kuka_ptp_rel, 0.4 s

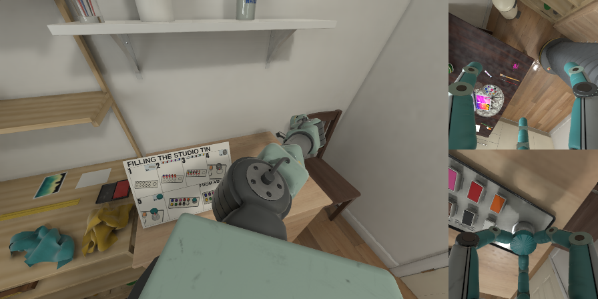R joints 110 121 -140 31 -88 77 -138, -139 -798 44, 0 0 -100, -90 -44 0, 37, tips 0 -27 132, 23 13 132, -22 14 132. L joints -11 141 10 101 -68 92 -103, 398 389 466, 0 0 -100, 0 -100 0, 142, tips 0 82 147, 71 -41 147, -71 -41 147. Torso joints 442. Base. Head -74 42. Camera 44 -82 684, 20 -71 -67, -96 -27 0

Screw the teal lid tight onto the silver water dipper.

R: PTP_REL {A1 3.23, A2 0.92, A3 3.92, A4 -1.16, A5 -7.56, A6 2.28, A7 -0.71}
R: GRIP(22.0)
R: SET_thumb({thumb_x 0.0, thumb_y 1.1, thumb_z -0.4})
R: SET_index({index_x -1.1, index_y -0.3, index_z 0.5})
L: PTP_REL {A1 -0.05, A2 0.01, A3 0.05, A4 0.10, A5 0.01, A6 -0.11, A7 0.16}
